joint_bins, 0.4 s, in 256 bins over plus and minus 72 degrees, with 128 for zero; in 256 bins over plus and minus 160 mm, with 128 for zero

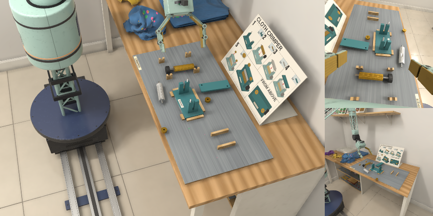R joints 19 49 128 -96 45 -8, 548 -423 157, -11 -70 -71, -99 12 4, 176. Torso joints 221. Base. Camera -24 -1633 1385, 23 58 -78, 94 -35 2

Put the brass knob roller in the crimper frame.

127 138 127 119 129 140 255 128 128 128 128
